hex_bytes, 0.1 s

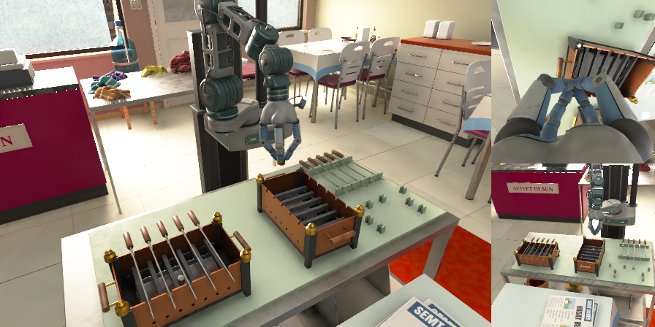R 89 436 833, 5 98 -20, -14 -19 -97, 7, tips 0 -11 156, 15 0 158, 0 16 157, -12 0 157. Base. Camera 623, -2 49 87, 100 3 0

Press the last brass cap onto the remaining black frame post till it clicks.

8DC776816800800800FFF8008008008008008008008008007F580080C800800800
